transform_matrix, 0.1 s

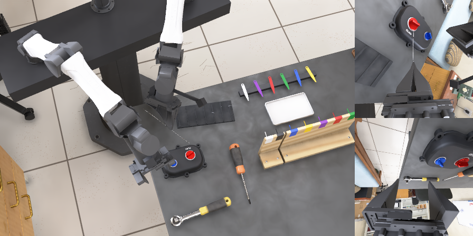R 651 -108 878, 64 16 -75, -7 99 14, 75. L 522 2 864, 44 -43 -79, 40 -69 60, 0. Camera 1100 -267 2271, -38 19 -90, 45 89 0
right matrix: -0.764 -0.074 0.641 0.651 0.036 0.987 0.157 -0.108 -0.644 0.143 -0.752 0.878; gripper: 0.075
left matrix: 0.805 0.395 0.443 0.522 0.578 -0.693 -0.431 0.002 0.137 0.603 -0.786 0.864; gripper: 0.000

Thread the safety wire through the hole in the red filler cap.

right matrix: -0.764 -0.074 0.640 0.651 0.036 0.987 0.157 -0.108 -0.644 0.143 -0.752 0.878
left matrix: 0.842 0.321 0.434 0.525 0.522 -0.686 -0.507 -0.007 0.135 0.654 -0.745 0.866
